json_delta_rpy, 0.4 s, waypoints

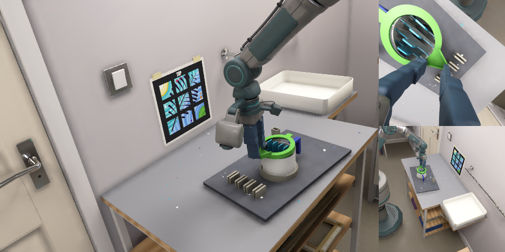R 561 -96 116, -5 1 -100, -2 100 1, 33. Camera 242 640 619, 52 -73 -44, -85 -51 -17

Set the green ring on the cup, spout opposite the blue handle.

{"arm": {"position": {"x": -2.1, "y": -2.9, "z": -7.7}, "rotation": {"roll": 2.1, "pitch": -0.8, "yaw": -0.1}, "grip": 0.26}}
